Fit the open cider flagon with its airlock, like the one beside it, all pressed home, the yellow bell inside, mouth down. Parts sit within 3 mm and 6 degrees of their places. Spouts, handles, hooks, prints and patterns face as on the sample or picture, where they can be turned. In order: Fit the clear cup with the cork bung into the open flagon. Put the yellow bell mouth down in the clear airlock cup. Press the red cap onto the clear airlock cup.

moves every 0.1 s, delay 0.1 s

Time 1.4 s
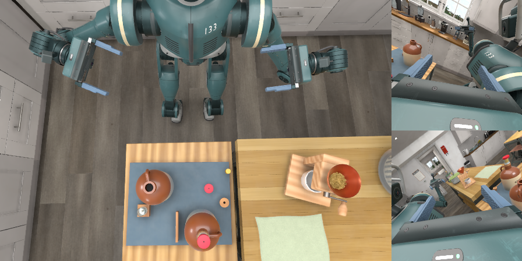C578 R438660322592507461461536415110e368717384 L550672332401507489488483598110e598739363

hold
B505498503
B517494510
B531489517
B541485522
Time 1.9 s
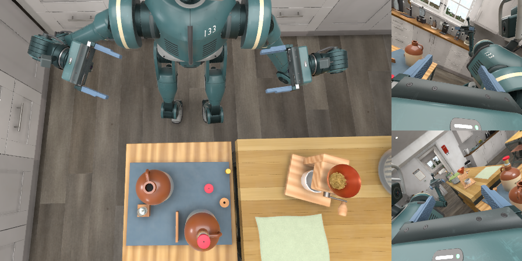C578 R438660317593507463463536414110e367717380 L550672329401507487486483598110e597739361

B543484523
B536487520
B522492513
hold
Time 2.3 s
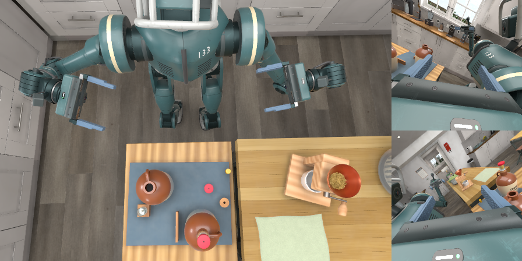C578 R436661295595507469469536412110e362717354 L547672314402507481480482596110e593739351

hold
hold
hold
hold
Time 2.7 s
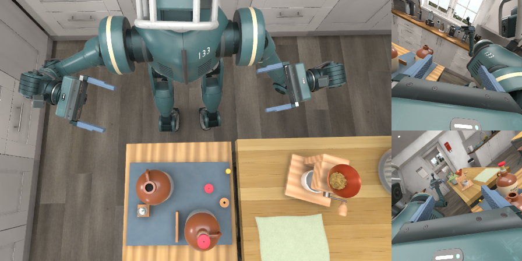C578 R437660296595507469469536412110e362717351 L547672315402507481480483596110e592739350

hold
R500511493500500500460
R500523483500500500460
R500528472500500500460
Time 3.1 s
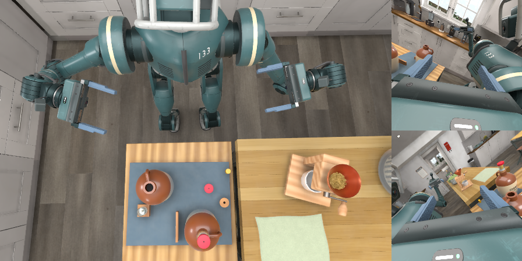C578 R437664293595507469469536412100e362718351 L547672314402507481480483596110e593739350

R500530464500500500460
R501530460500500500465
R501530459
R501529458
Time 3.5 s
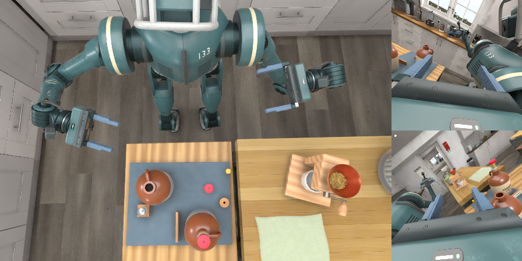C578 R437678277595507470469536412064e364720350 L547672314402507480480483596110e592739350

R501528457
R501528457
R502528457500500501500
R502530458499497506500
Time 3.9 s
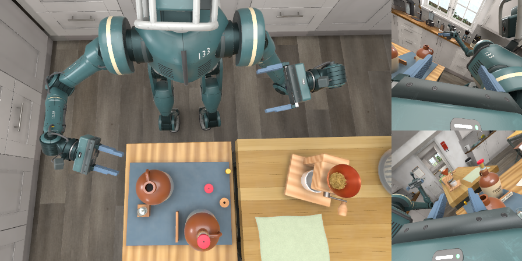C578 R438691258595508470469536412052e366721340 L547672314402507480480483596110e592739350

R502532459498494513500
R503534460497492519500
R503535460496491523500
R502536461496492525500
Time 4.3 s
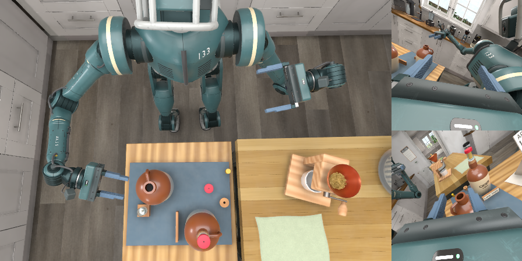C578 R439706240594527480472526408052e372719323 L547672314402507480480483596110e592739350

R502537461496492526500
R503539463495493526500
R504540464495494525500
R504541468495495523500
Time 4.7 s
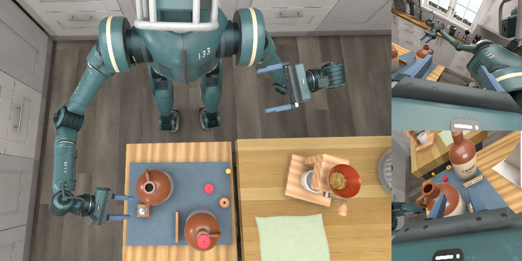C578 R440723224579560488477510403052e383711303 L547672314402507480480483596110e592739350

R505539474495497520500
R506531484496499512500
R506521492
R504511497
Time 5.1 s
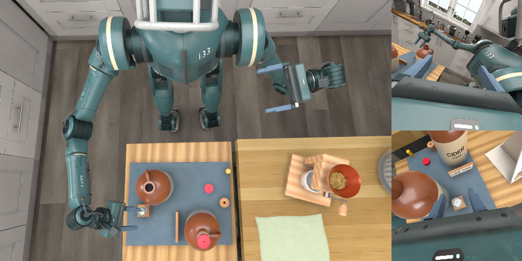C578 R442738215563577488481500402052e393708294 L547672314402507481480482596110e593739350

hold
hold
R500500500
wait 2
R499510504500500500495
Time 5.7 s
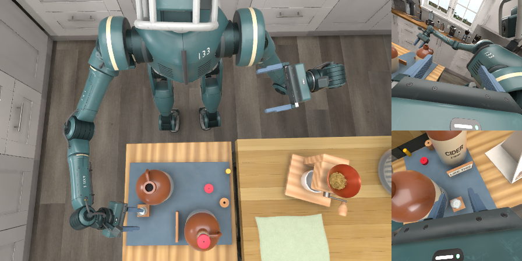C578 R443740214563577487481500402052e395708294 L547672314402507481480483596110e592739350

R498521508
R497529509
R498533509
R499535506
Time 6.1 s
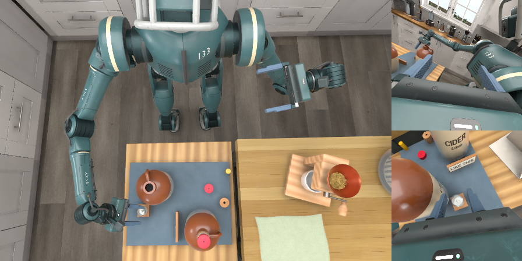C578 R442750217563577487481500402047e393712297 L547672314402507481480483596110e592739350

R499532502
R500526500
R501517499
R500509500
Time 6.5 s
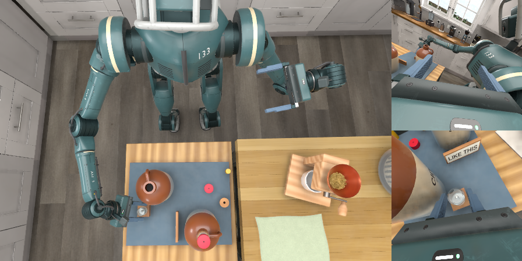C578 R442763218563577488481500402047e394717299 L547672314402507481480482596110e592739350

hold
hold
hold
R500499500500500499460
R500500500500500499460
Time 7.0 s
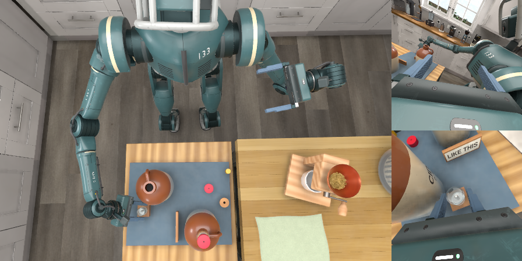C578 R442764219563577487481500402046e395718299 L547672314402507481480483596110e592739350

R500500500500500500460
R500500500500500500466
hold
hold
R500487500
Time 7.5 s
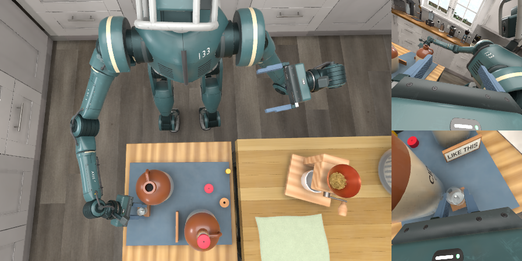C578 R442764219564576487481500402033e395718299 L547672314402507481480483596110e592739350

R500473500e496495499
R500466500500502500500
R501465501501504500500
R502457501501506500500
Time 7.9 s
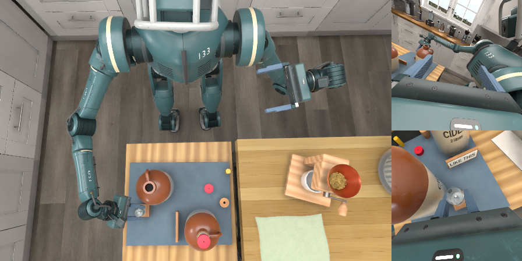C578 R442753218563576486478500402033e393716299 L547672314402507481480483596110e592739350

R504450501500508500500
R508448503500509500500
R511449505500509500500
R518452508500509500500
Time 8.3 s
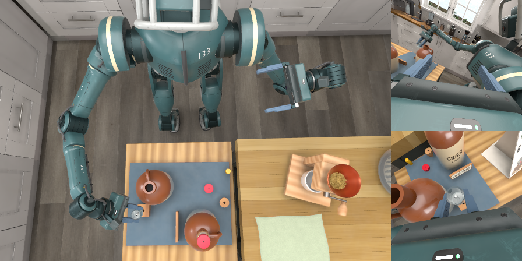C578 R445731219561577478466500406033e388710299 L547672314402507481480483596110e592739350

R525457511500508500500
R535467514500508500500
R542479516501509499500
R547493515501509499500
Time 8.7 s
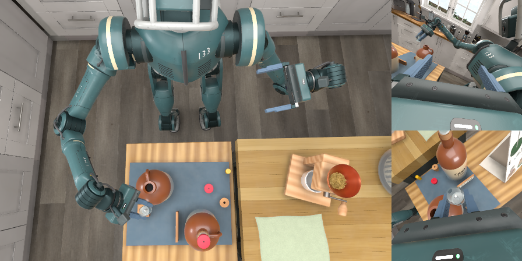C578 R458714224557577470454500411033e388705296 L547672314402507481480483596110e592739350

R549505514500509499500e521510491
R548514513500509499500
R547520511500509499500
R545525509500509500500
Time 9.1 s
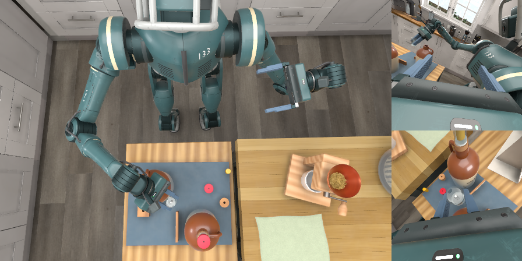C578 R479717230553576463442500419033e396708293 L547672314402507481480482596110e593739350

R544528507500509500500
R543530504500509499500
R542531501500509499500
R541532497500509500500
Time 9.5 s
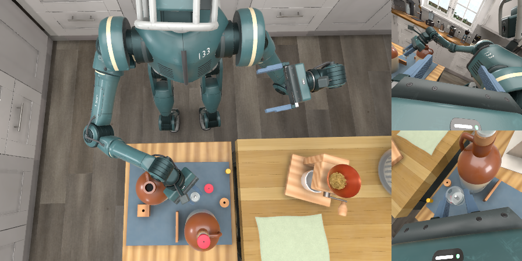C578 R499730233547576456431500427033e410714290 L547672314402507481480483596110e593739350

R541532495500509500500
R540532491500509499500
R539532486500509499500
R536529480500508500500
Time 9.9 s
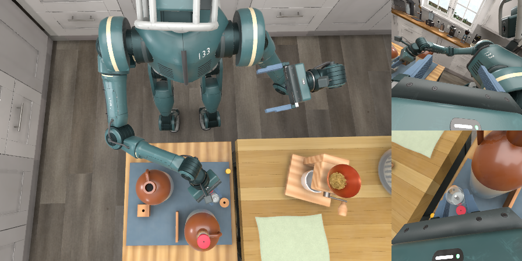C578 R517745230541576450422501438033e427719290 L547672314402507481480483596110e593739350

R533525477500506500500
R524518479500504500500e533486498
R514511483e521485497
R506504489
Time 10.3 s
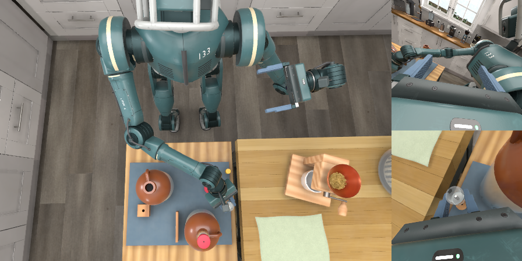C578 R530754221536576447417500444033e445717290 L547672314402507481480482596110e593739350

R502501495
hold
hold
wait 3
R494501507
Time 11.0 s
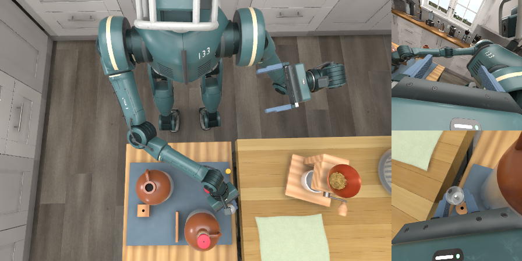C578 R531755219536576447417500444033e449714290 L547672314402507481480483596110e592739350

R489503512
R490505511
R493506508
R497506504
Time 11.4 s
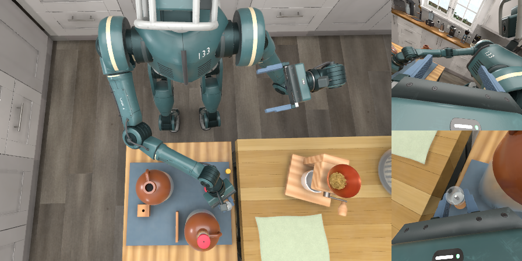C578 R527756223536576446417500444033e443718290 L547672314402507481480483596110e592739350

R499505501
R500506500
R501506500
hold
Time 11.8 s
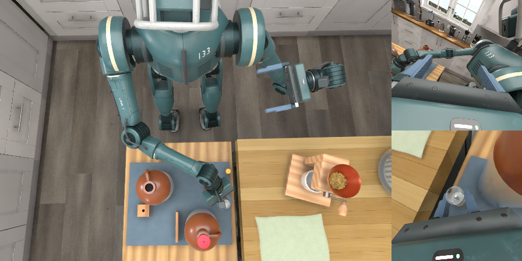C578 R526759224536576447417500444033e442719291 L547672314402507481480483596110e592739350

hold
hold
R499505500
R500509500
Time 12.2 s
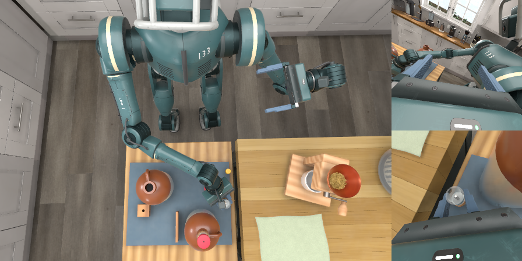C578 R527760224536576447417500444033e442719291 L547672314402507481480483596110e592739350

R500511499
R500511499
R500511500
R500510500
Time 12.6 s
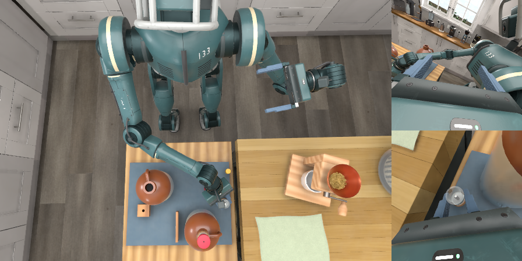C578 R526765223536576446417500444033e443721292 L547672314402507481480483596110e592739350

R500510501
hold
hold
R500514500
R500517500
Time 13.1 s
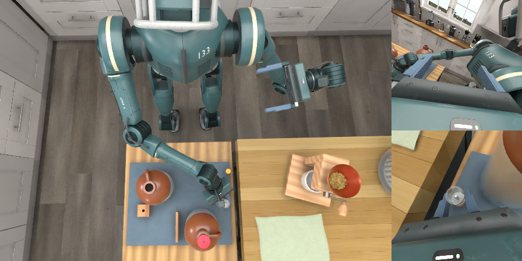C578 R526765223536575445417500444033e443721292 L547672315402507481480483596110e592739350

R499518501
R499518501
hold
hold
R499521501
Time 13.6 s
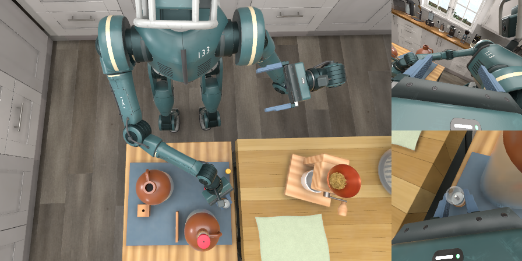C578 R527765223537575445417499444033e443721293 L547672315402507481480483596110e592739350

R499523501
R499524501
hold
hold
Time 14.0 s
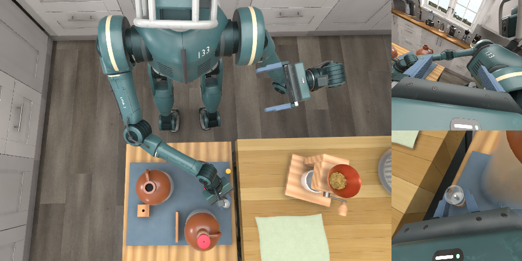C578 R527766223537574445417500444033e443722293 L547672315402507481480483596110e592739350

hold
R498509501
R498500501
R497486502
R495471503
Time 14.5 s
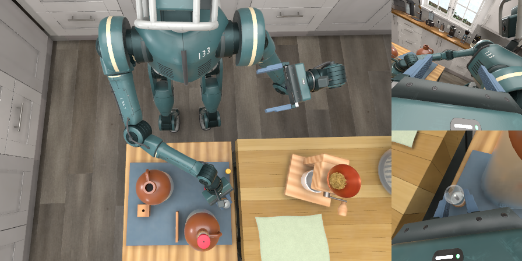C578 R527766224537576446417500444033e443722293 L547672314402507480480482596110e592739350

R490459506
R485454508
R478455511
R473457514
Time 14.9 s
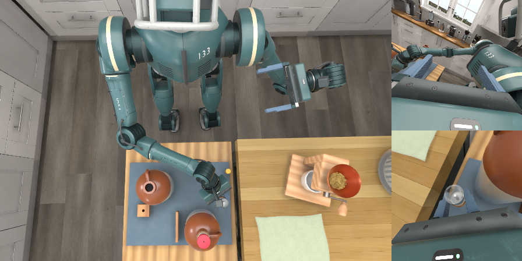C578 R523750226536576446417500444033e437718289 L547672314402507481480483596110e592739350

R469460515
R467463516
R464466516
R462468516500501501500
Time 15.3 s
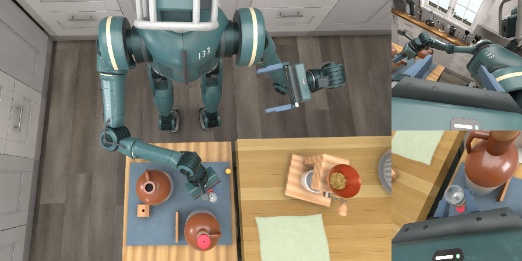C578 R510732232537576446417501444033e423714287 L547672314402507481480483596110e592739350

R459470515500504501500
R457472514500507500500
R455474513501509500500
R453477511501509500500
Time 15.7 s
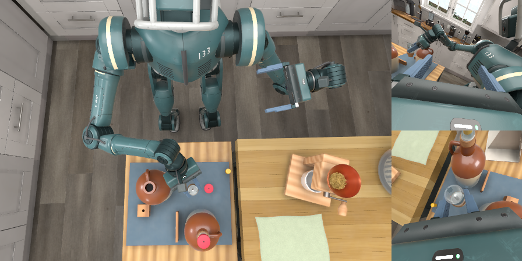C578 R492718239533576444414500449033e409710288 L547672314402507481480483596110e592739350

R451479508500509500500
R450483504500509501500
R451489497500508501500
R455494491500507500500
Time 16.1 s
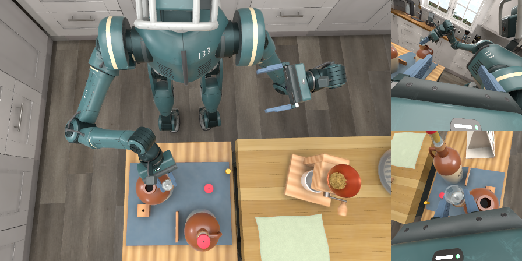C578 R471708243525576440408500461033e395706292 L547672314402507481480483596110e592739350

R466499488
R479502488
R490503493500501500500
R497501497
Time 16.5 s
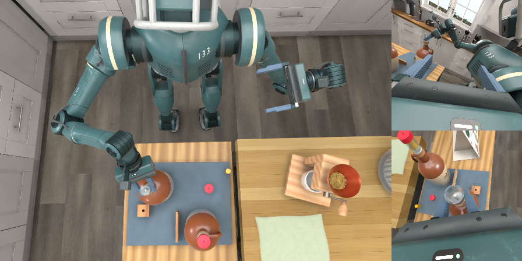C578 R455707238522576439406500467033e386705298 L547672314402507481480483596110e592739350

hold
hold
hold
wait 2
R500500505498500499500
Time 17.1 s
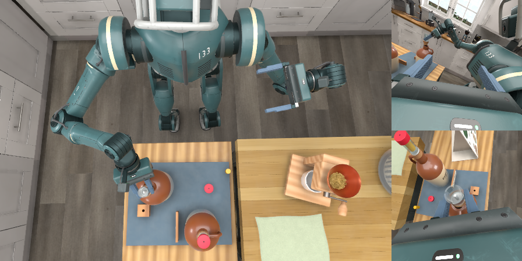C578 R454708238521576439405500468033e385705298 L547672314402507481480483596110e592739350

R501501509496500499500
R501502507497500499500
R501504504498500499500
R500505502
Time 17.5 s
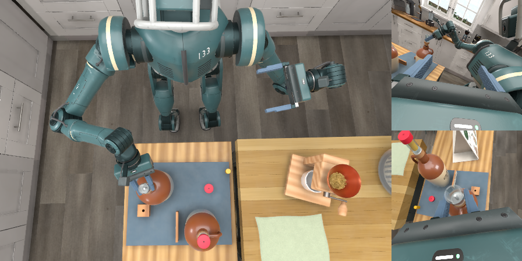C578 R455708240522573436405500468033e384706300 L547672314402507481480483596110e592739350

R500507501
R500507500
R500506499
R500506500
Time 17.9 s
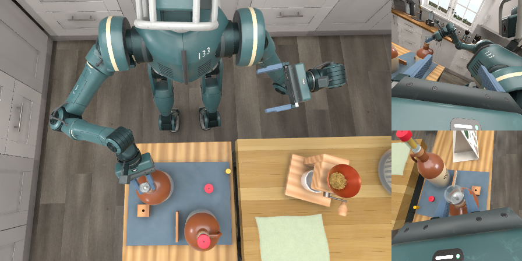C578 R455710241523572435405500468033e383707302 L547672314402507481480483596110e592739350

hold
hold
R500504499
R500502499
R500502498
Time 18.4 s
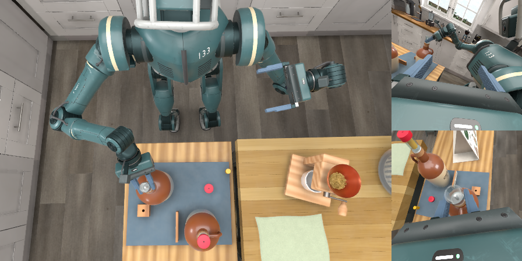C578 R455710241523572435405500468033e383707302 L547672314402507481480483596110e592739350

hold
R501500499
R502499501
R501500502
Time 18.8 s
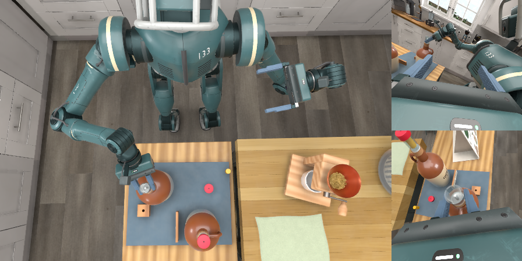C578 R455711240522573435405500468033e383708301 L547672314402507481480482596110e592739350

R500500502
R499500502
R498500501
R498500500
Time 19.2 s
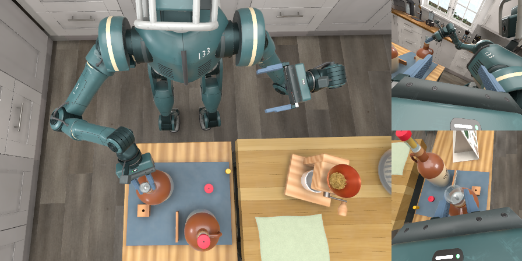C578 R455711241522572435405500468033e383708302 L547672314402507481480482596110e592739350

R498500499
R499500498
R500500498
R500502500
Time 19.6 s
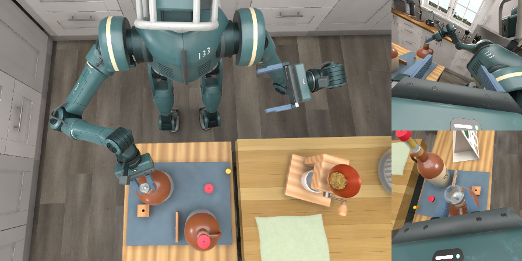C578 R455711240523573435405501467033e383708302 L547672314402507481480483596110e592739350

R500504501
hold
hold
hold
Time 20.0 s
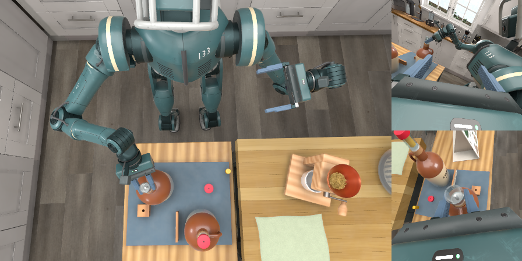C578 R455712240522573435405500468033e382708302 L547672314402507481480482596110e592739350

R500505501
R499509501
R499511501
R499511501
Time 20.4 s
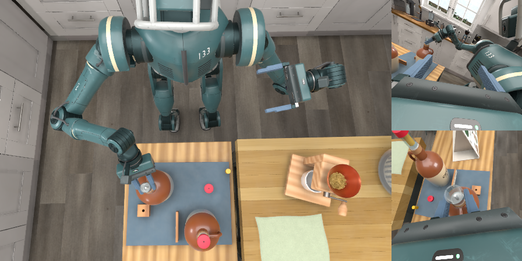C578 R455713240523572435405500468033e382709303 L547672314402507481480482596110e592739350

R499512501
hold
hold
R499516501
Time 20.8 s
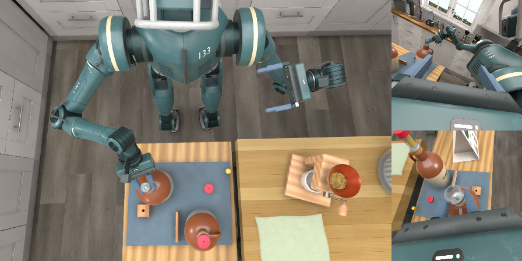C578 R455713241523571433405500468033e381709304 L547672315402507481480483596110e592739350

R499520501
hold
hold
R500524500
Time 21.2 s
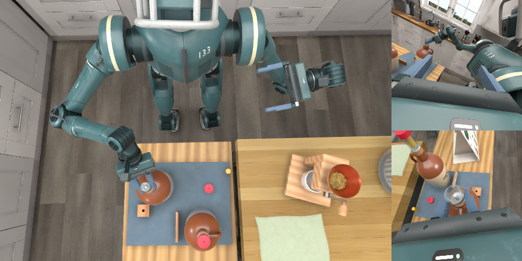C578 R455714241523570432405500468033e381710304 L547672315402507481480483596110e592739350

R500527500
R499523501
hold
hold
